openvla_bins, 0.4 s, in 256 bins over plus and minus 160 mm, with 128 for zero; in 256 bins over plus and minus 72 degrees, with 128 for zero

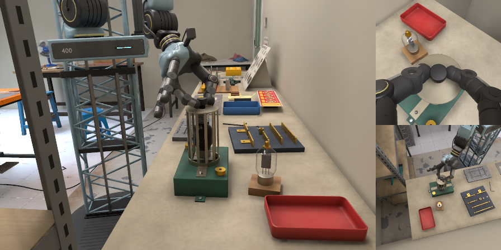R 33 -65 714, 41 82 -40, -86 20 -48, 18, tips 0 -22 175, 30 110 169, 0 20 177, -30 111 168. Base. Camera 380, -5 -95 -31

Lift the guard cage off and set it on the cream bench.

128 112 123 128 128 128 6 128 128 128 128 127 129 128 128 128 128 121 131 128 128 128
